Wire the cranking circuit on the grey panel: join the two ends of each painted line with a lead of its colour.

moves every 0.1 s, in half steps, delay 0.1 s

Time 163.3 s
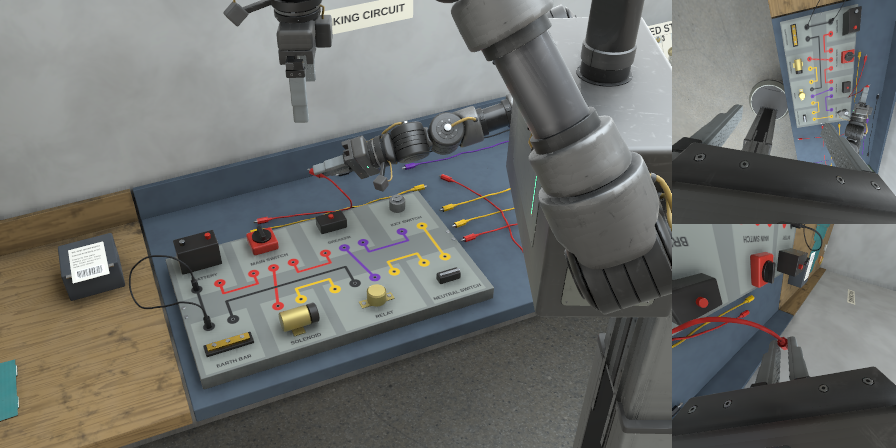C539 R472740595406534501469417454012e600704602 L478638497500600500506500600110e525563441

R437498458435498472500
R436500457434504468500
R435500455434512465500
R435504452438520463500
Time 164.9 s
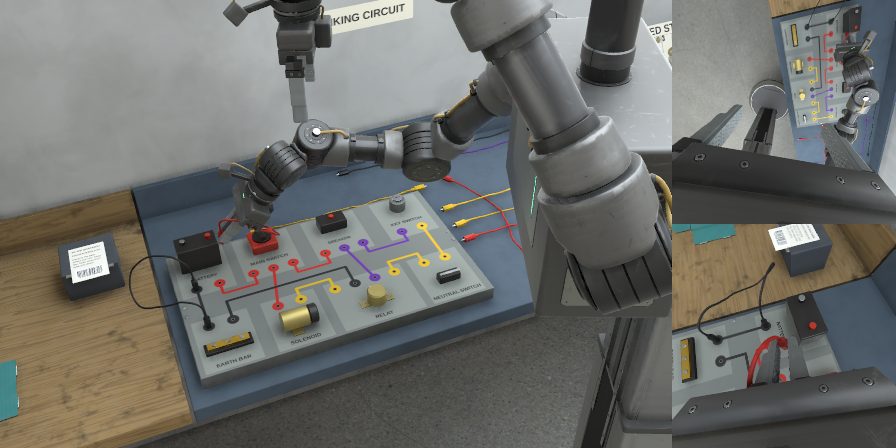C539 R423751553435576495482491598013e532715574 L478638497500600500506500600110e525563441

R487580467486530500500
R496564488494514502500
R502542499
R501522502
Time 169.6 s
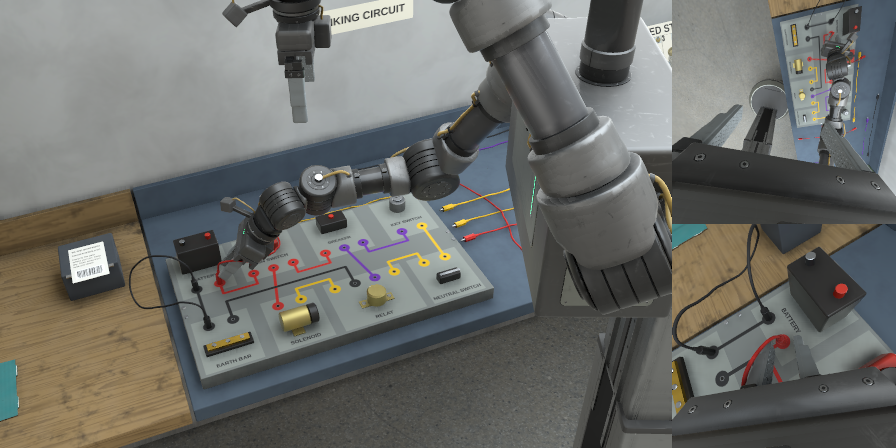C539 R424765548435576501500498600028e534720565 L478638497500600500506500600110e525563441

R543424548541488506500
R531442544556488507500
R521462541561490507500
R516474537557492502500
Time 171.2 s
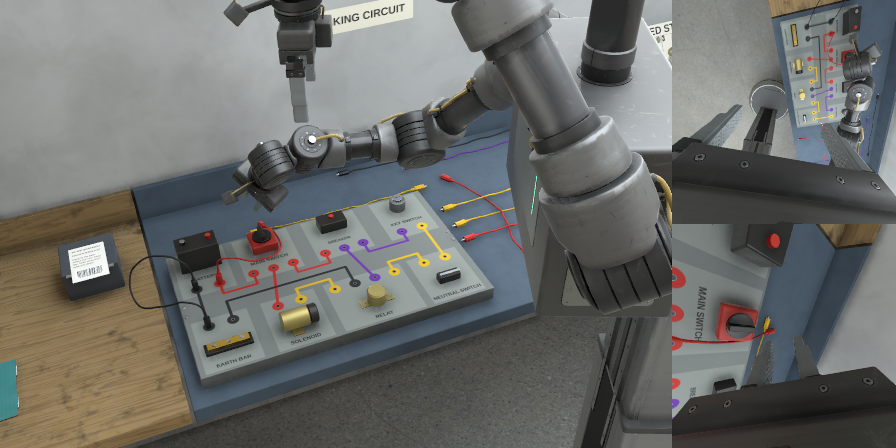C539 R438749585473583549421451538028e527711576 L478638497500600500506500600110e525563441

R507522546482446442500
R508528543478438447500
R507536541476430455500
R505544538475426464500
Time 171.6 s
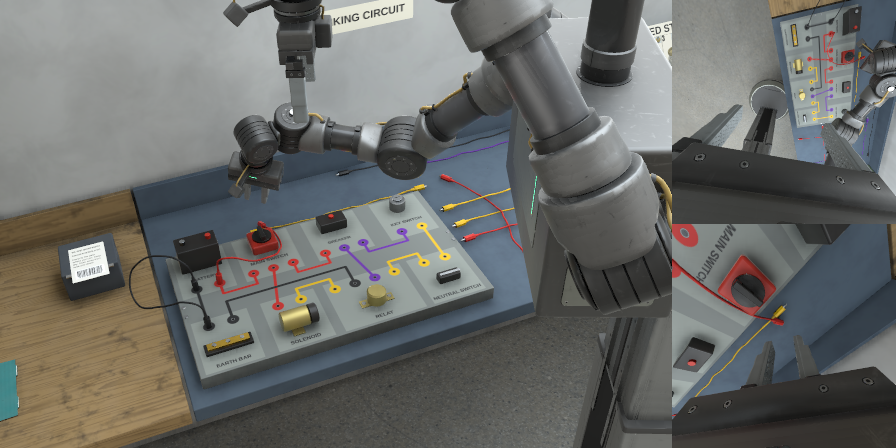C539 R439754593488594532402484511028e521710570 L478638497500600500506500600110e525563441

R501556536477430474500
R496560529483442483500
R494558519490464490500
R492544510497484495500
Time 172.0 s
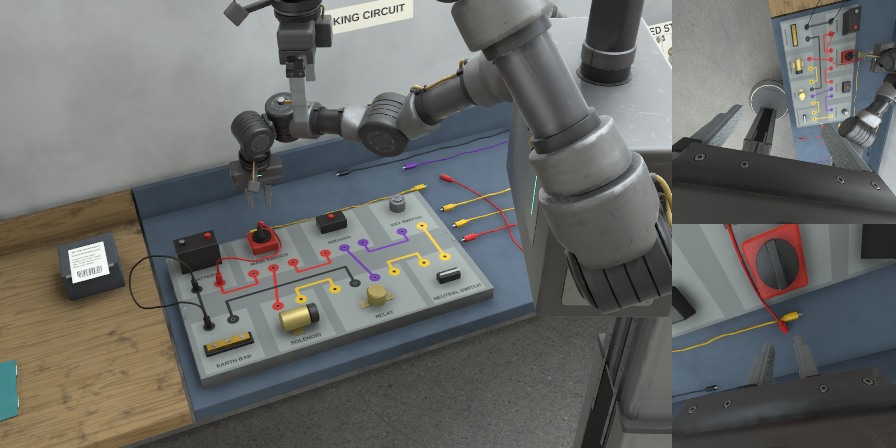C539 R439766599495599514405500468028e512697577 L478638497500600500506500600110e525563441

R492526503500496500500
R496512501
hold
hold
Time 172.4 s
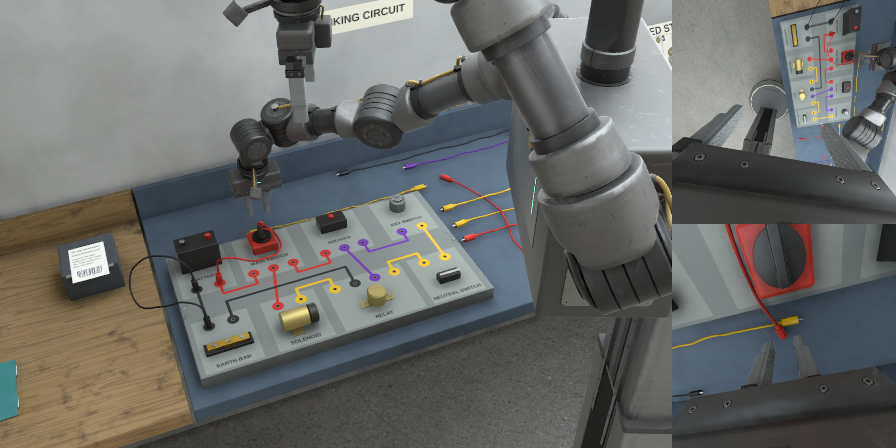C539 R438769600495599514406500466028e510695577 L478638497500600500506500600110e525563441

hold
hold
hold
hold
hold
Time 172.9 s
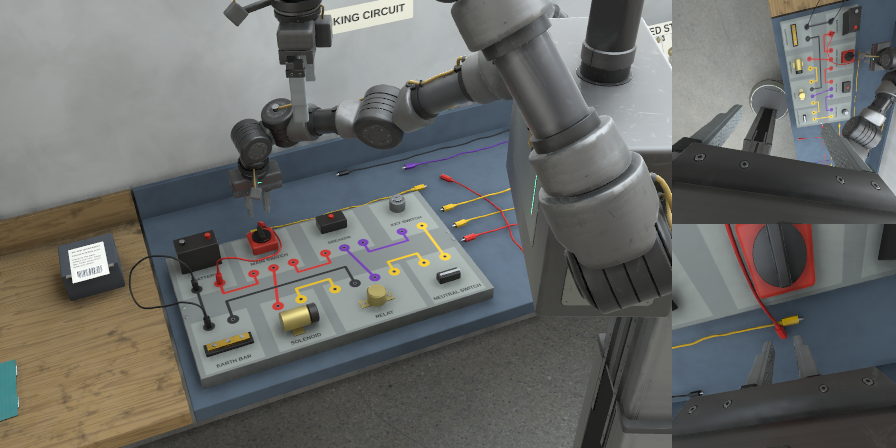C539 R438770600494599514406500466028e510695577 L478638497500600500506500600110e525563441

R499498498
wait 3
R503500501 B500500501
R505500504 L501500497 B500500503
R507500507500502500500 L500500493500498500500 B500500507
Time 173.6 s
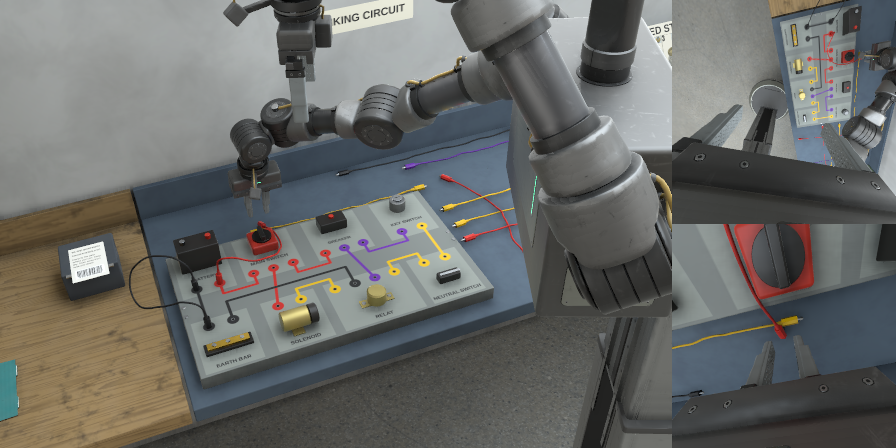C539 R437769600494599514406500466028e510695577 L478638497500600500506500600110e525563441

R510498510 L498500490 B500500511
R511498512500502500500 L497500485500496500500 B500500514
R517500517500504500500 L496500483 B500500517
R522500524500506500500 L499498484500496500500 B500500520
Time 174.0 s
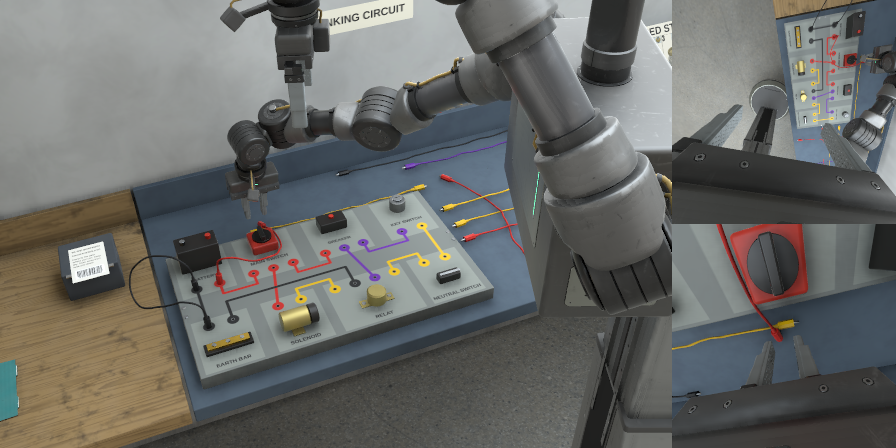C539 R435769597494599514407499464028e508696575 L477638492500600500501500600110e526563437

R527500532500506500500 L498498487 B500500522
R532498539500506500500 L500498490500498500500 B500500523
R537500543500508500500 L500500493500498500500 B500500523
R539500546500508500500 B500500522
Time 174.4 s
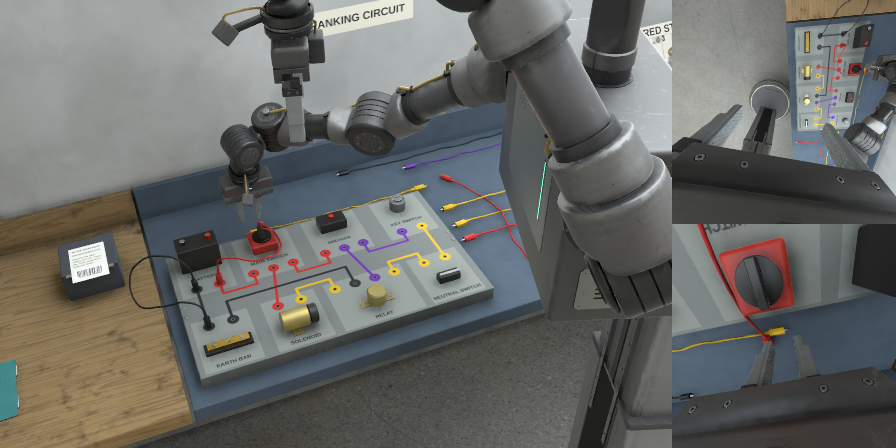C539 R433769594494599514407499462028e506699574 L476638482500600500493500600110e529562431

R539500549500510500500 B500500521
R537500547500508500500 L501500502 B500500519
R536500545500508500500 L502500506500502500500 B500500516
R533498540500508500500 L501500509 B500500513
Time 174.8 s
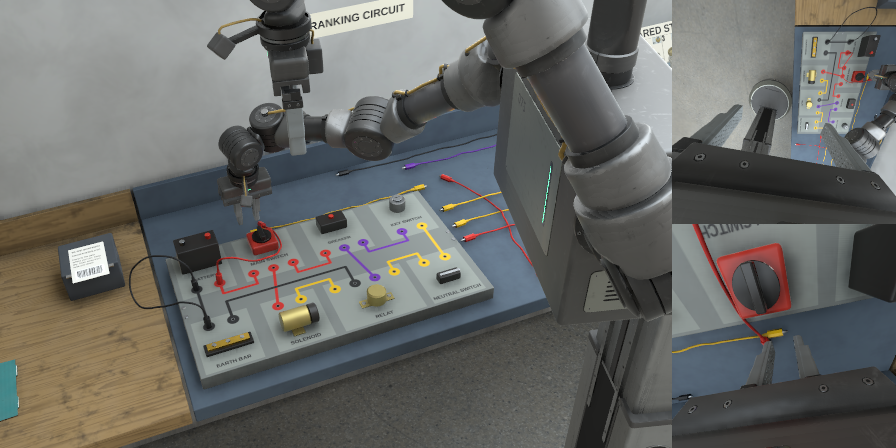C539 R432769594493599514407499462028e505701575 L475638475500600500487500599110e531562428

R531500537 L502500513500504500500 B500500509
R526500531502506499500 L502500513 B500500505
R523502526 L501500516500504500500
R518500519500504500500e512508504 L500500514500504500500
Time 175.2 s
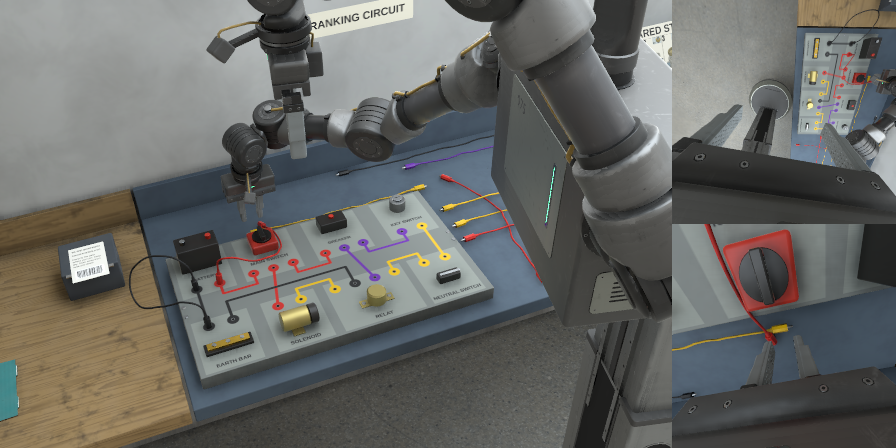C539 R434769596494599514407499464028e506702576 L475638475500600500486500599110e532563428

R510498515e509506503 L500500510
R508500509500502500500 L501500504
hold
hold
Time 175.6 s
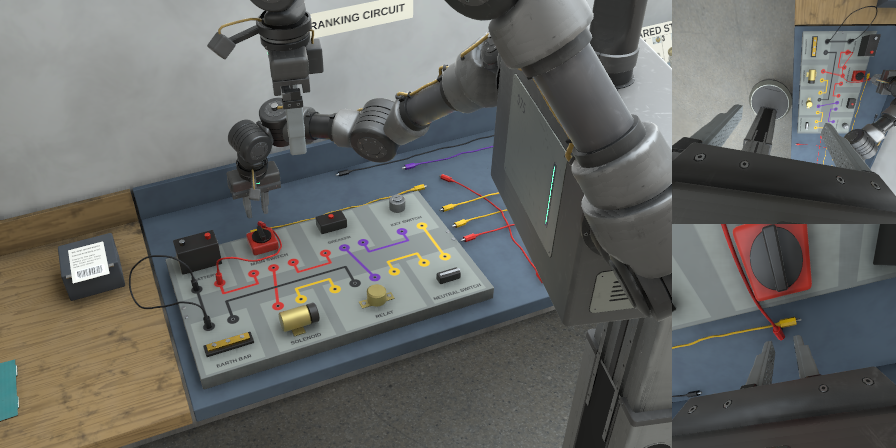C539 R437769600494599515406500465028e509703577 L475638477500600500488500599110e531563430

hold
Re496494505
Re491482516
Re487470524
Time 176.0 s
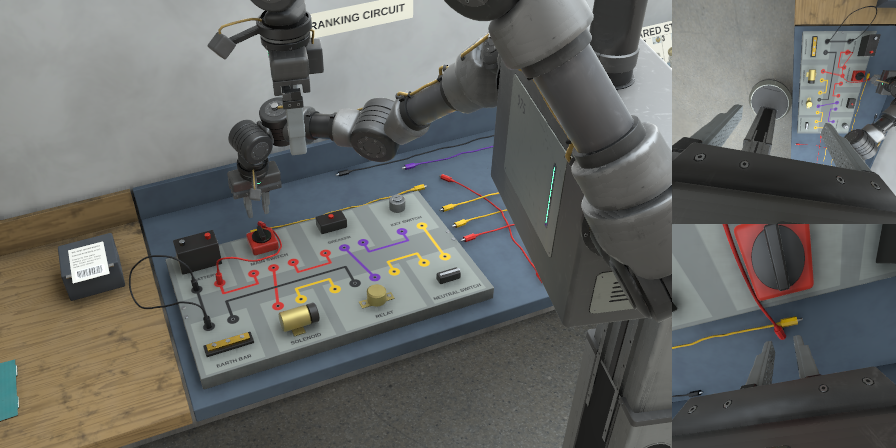C539 R437769599494599515406500466028e509703577 L475638477500600500488500599110e531563430

Re485462527
Re484462526
Re484462523
Re483462521
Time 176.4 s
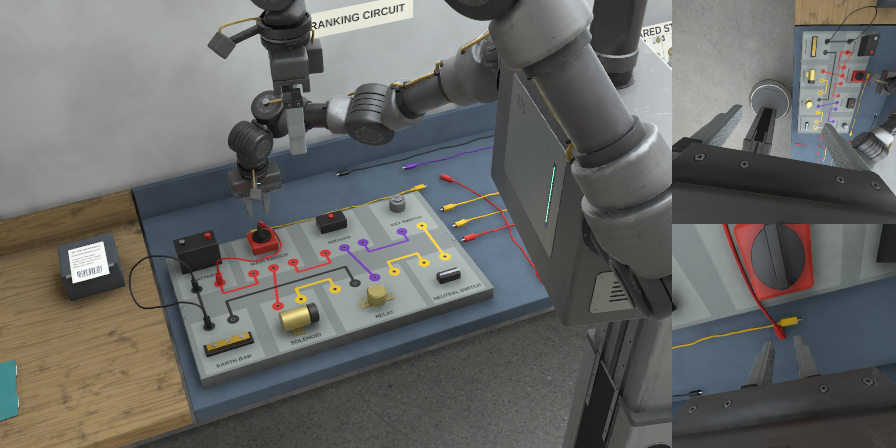C539 R437770600494599515406500466028e506697582 L475638477500600500488500599110e531563430

Re484462519
Re483466514
Re486468512
Re485468510
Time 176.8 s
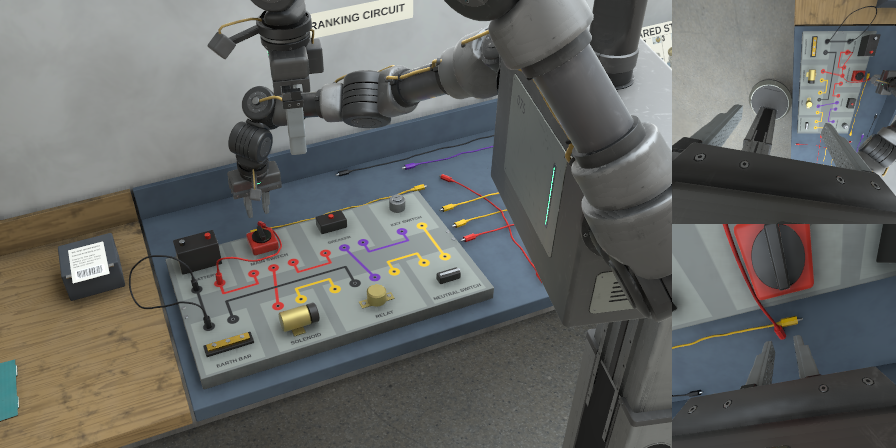C539 R437770600494599515406500466028e503690585 L475638477500600500488500599110e531563430

Re485468510
Re486470507
Re486470507
Re486470505
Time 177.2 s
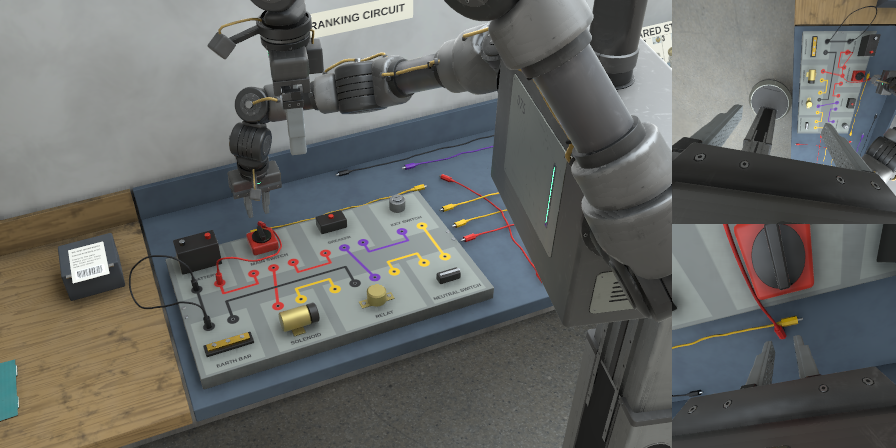C539 R437770600494599515406500466028e500684587 L475638477500600500488500599110e531563430

Re486472505
Re488472504
Re488472504
Re488472504
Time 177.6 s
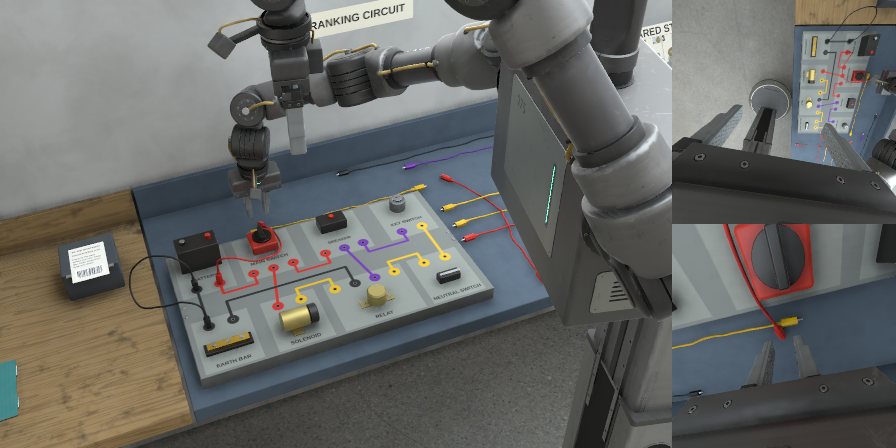C539 R437770600494599515406500466028e497677588 L475638477500600500488500599110e531563430

Re488472504
Re487472502
R500498500e487472499
Re490478500
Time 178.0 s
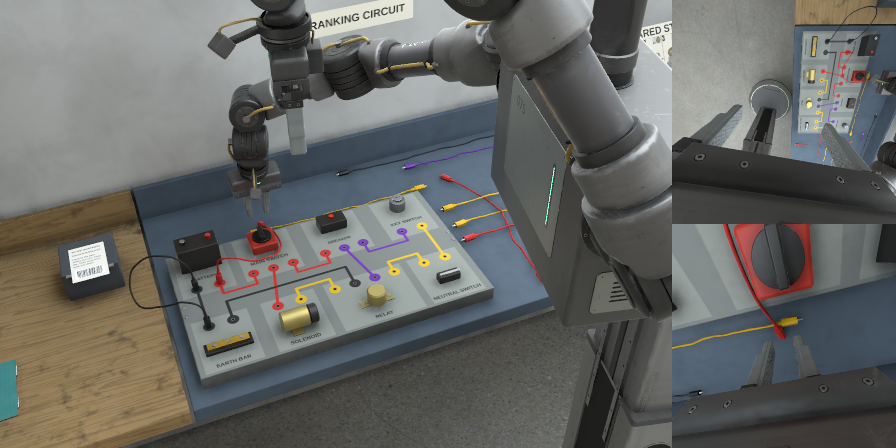C539 R437770600494599515406499466028e495673589 L475638477500600500488500599110e531563430

hold
hold
hold
hold
R504514499
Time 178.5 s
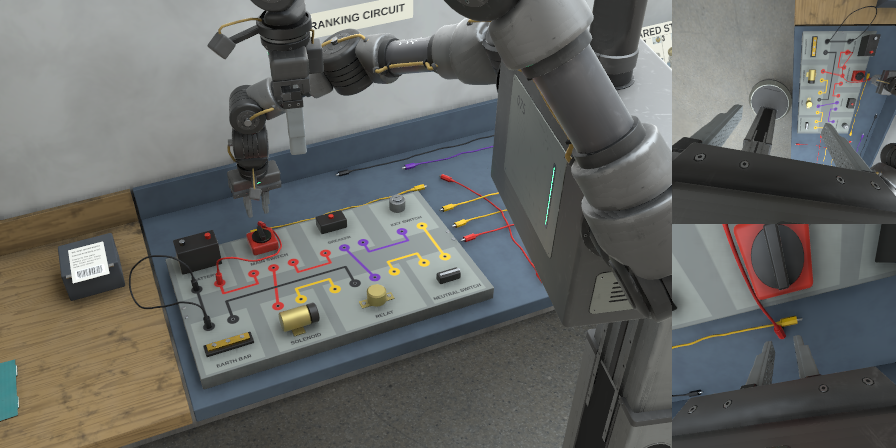C539 R437769600494599515406500466028e494671589 L475638477500600500488500599110e531563430

R506530501500498500500
R506544505
R502546510500498500500
R499542513500498500500
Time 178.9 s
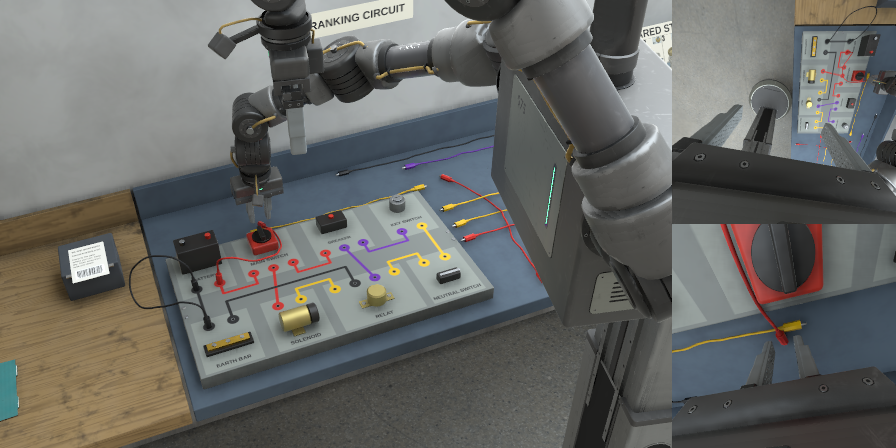C539 R438775600494599514406500465028e494673587 L476638477500600500488500599110e531563430

R496532512
R497518507
hold
R500500500
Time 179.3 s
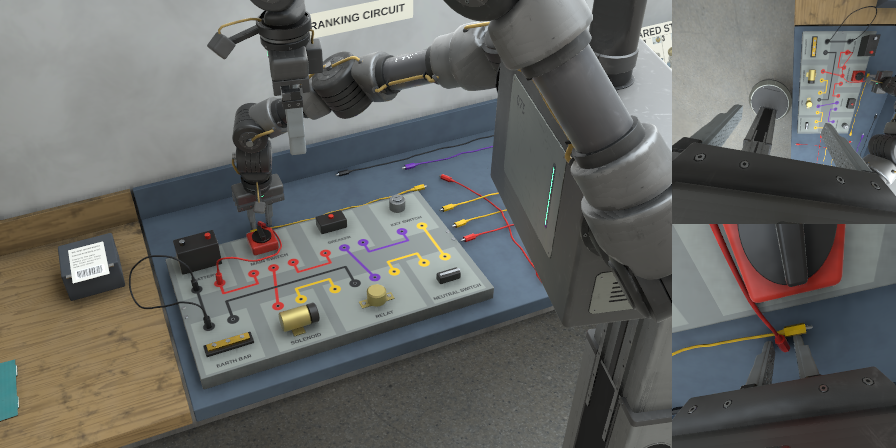C539 R438781602494599514407500464028e492678580 L475638477500600500488500599110e531563430

R500498500500500500472
hold
hold
hold
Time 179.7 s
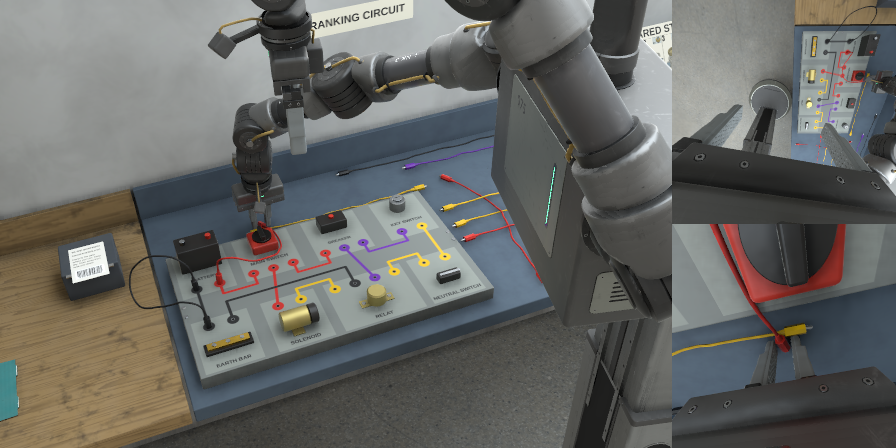C539 R438781602494599514407500464013e492679580 L475638477500600500488500599110e531563430

hold
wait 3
R501484502
R504462499502502499500
R517430493502514496500
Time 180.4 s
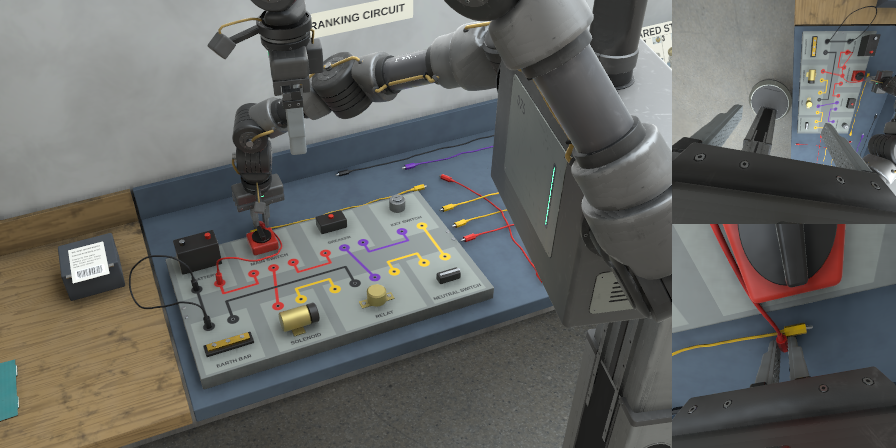C539 R438780602494599514407500464013e492678581 L475638477500600500488500599110e531563430

R535408483504528492500
R549404473508540487500
R560416463514546481500e492456510
R564438458517548479500e473466485
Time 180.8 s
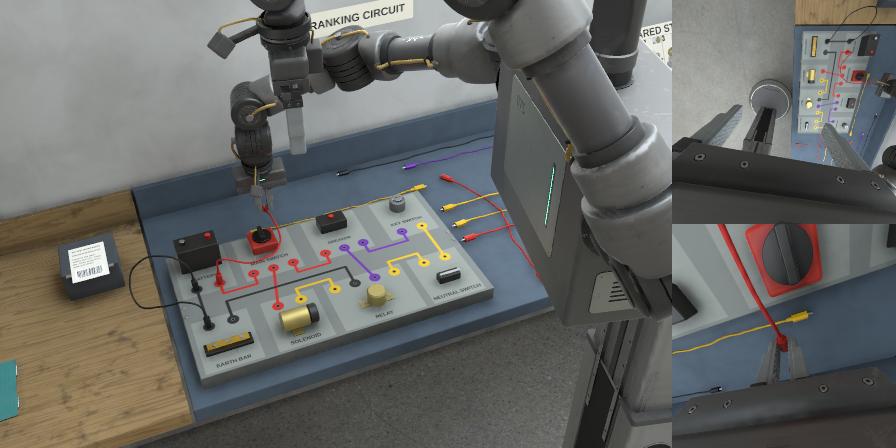C539 R443765600500598518402504478013e496669592 L476638477500600500488500599110e531563430

R562452457518548477500e463464472
R563466454520550479500e458458464
R565472453522552482500e453450457
R569476455524554486500e460452460
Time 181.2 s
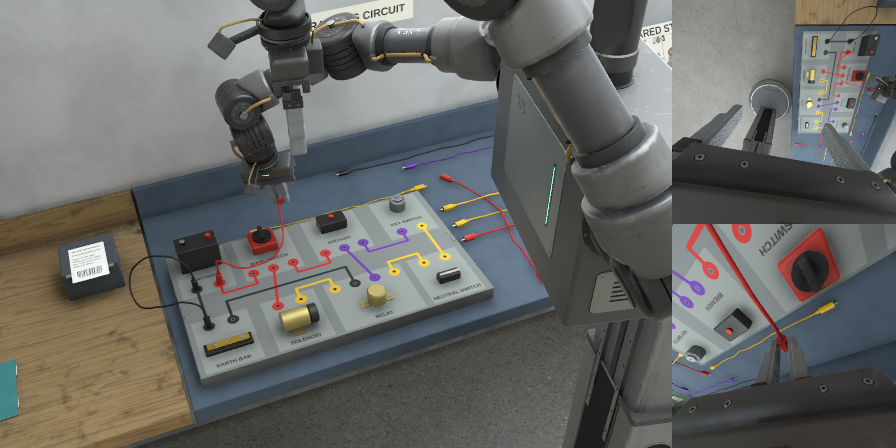C539 R456755591522594526403518515013e489659587 L475638477500600500488500599110e531563430

R573480454524556488500e469462466
R573486452523558494500e480476478
R575492450522560497500e488484486
R576498448518562502500e498480501
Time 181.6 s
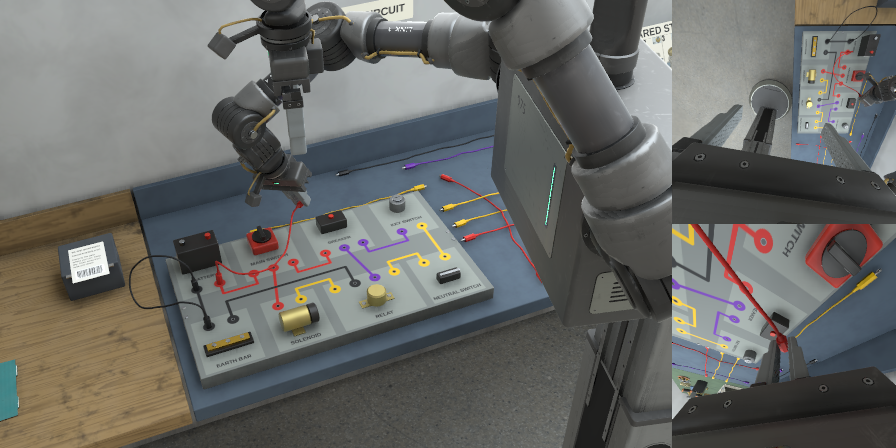C539 R468751583536589529414519547013e485654583 L476638477500600500488500599110e531563430

R577504446515564507500e510482518
R581512444510564510500e521496534
R584520442508564512500
R585534441506564513500
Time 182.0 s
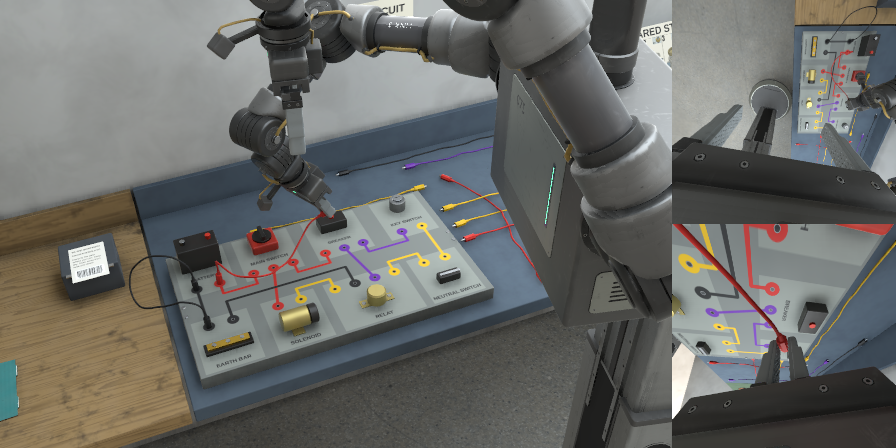C539 R482752573543588523439509578013e487651586 L475638477500600500488500599110e531563430

R587546440505564514500
R579564445505556511500
R567576453506546508500
R546574468503528505500
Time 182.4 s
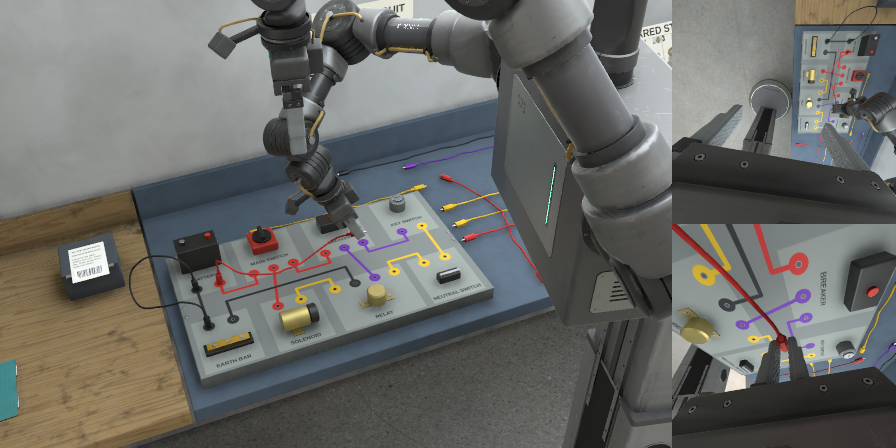C539 R498760562542590510474502596013e494658594 L476638477500600500488500599110e531563430

R526560482501514502500
R508536494
R502520499
R500508500
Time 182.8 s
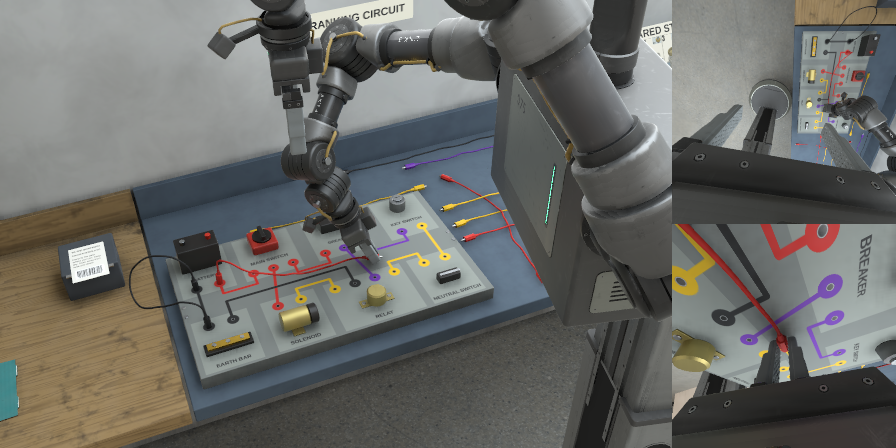C539 R504772558541591506487500599013e496667592 L475638477500600500488500599110e531563430

hold
hold
hold
R500498500500500500519
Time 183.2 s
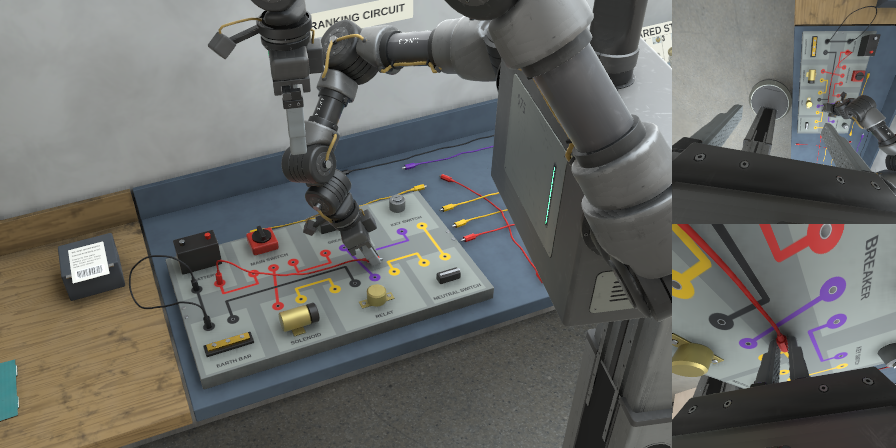C539 R504773558541591506487500599013e496667592 L476638477500600500488500599110e531563430

hold
hold
hold
R499498498
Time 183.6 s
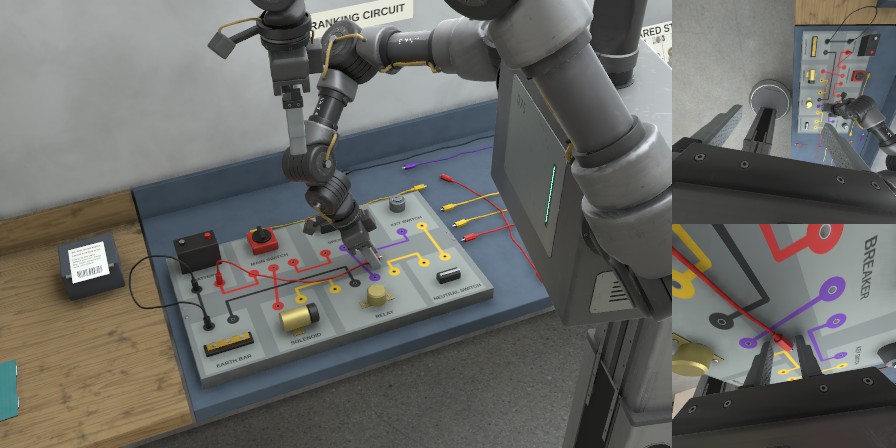C539 R504773558541591506487500599032e496667592 L475638477500600500488500599110e531563430

R491488497501500494500
R481476496503500486500
R469462494502500479500e464484462
R467454494503500473500e456480450
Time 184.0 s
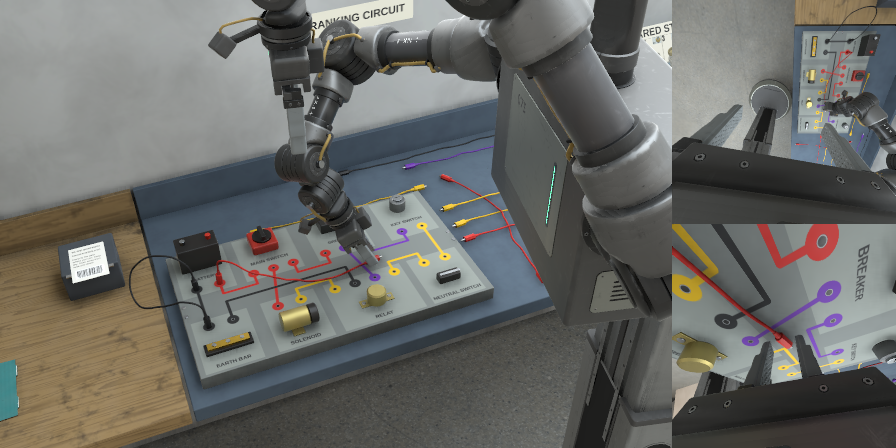C539 R501769558548588507487500599032e492666589 L476638477500600500488500599110e531563430

R471460493504500478500e459480451
R481472496503500483500e471484462
R492484498e482488478
R496492501e489490488
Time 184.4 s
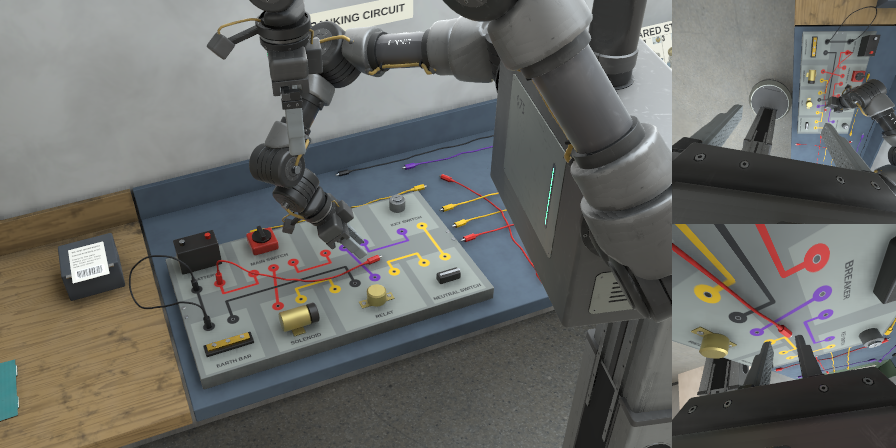C539 R497763557557582508487500599032e487663582 L475638477500600500488500599110e531563430

Re493494493
R500500500500500500500
hold
hold
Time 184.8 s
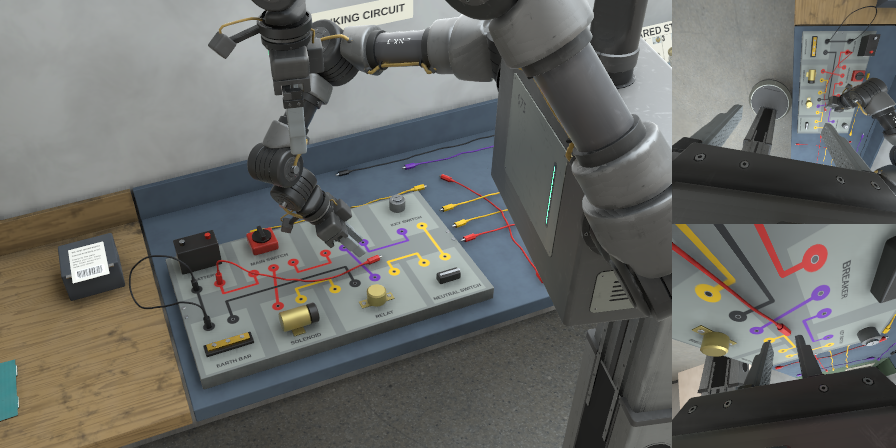C539 R497763557558581508487500599032e485661581 L476638477500600500488500599110e531563430

R507504500502494492496
R517512503503488483500
R522520504506484477500
R523526506506482474500e474538423
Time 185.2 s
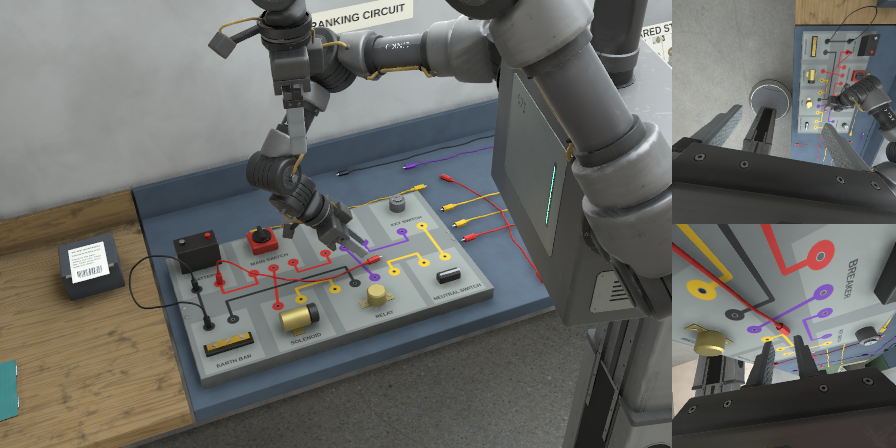C539 R498764557563577512482500598028e484663577 L476638477500600500488500599110e531563430

R522530504506482474500e476540412
R519530504506482477500e480544412
R517528503504488485500
R512524504503494493500
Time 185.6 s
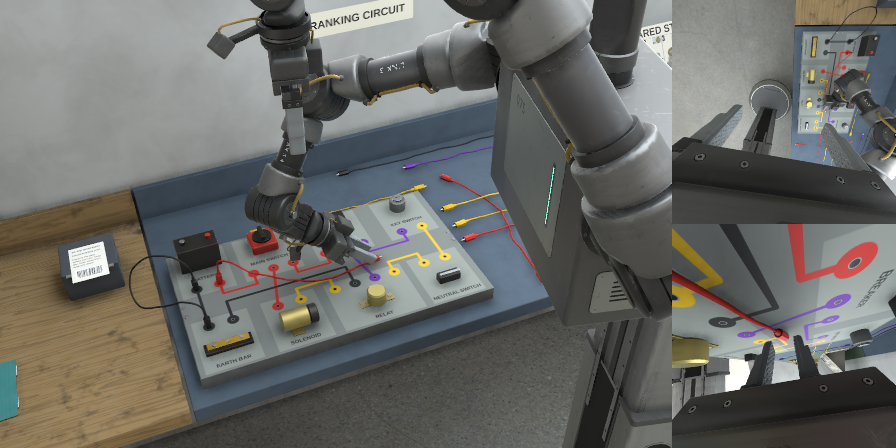C539 R502770558572565522471500596028e480671562 L475638477500600500488500599110e531563430

R508514504
hold
hold
R502500499500500500472
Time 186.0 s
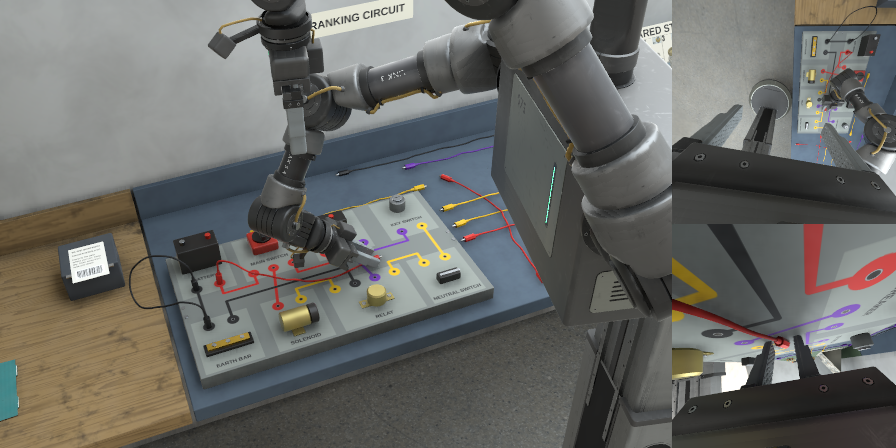C539 R504772559573564524469500595028e480675558 L476638477500600500488500599110e531563430

hold
hold
R500500500
hold
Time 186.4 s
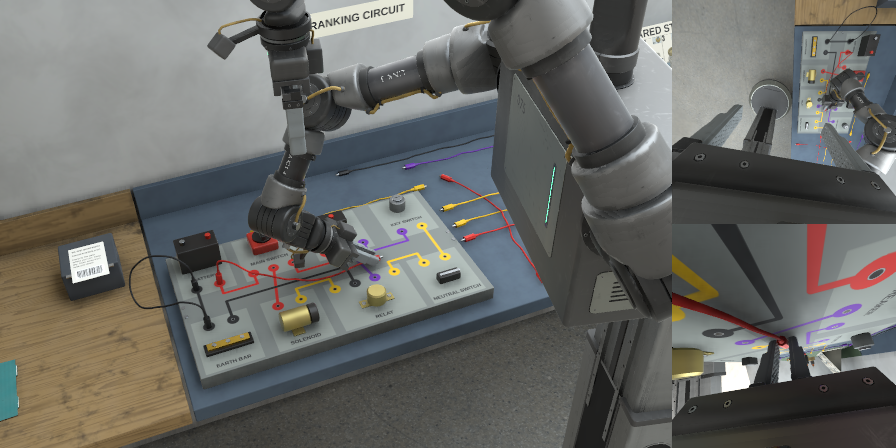C539 R504772559573564523470500595013e480675558 L475638477500600500488500599110e531563430

hold
hold
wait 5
R497480502
R490454502499500503500
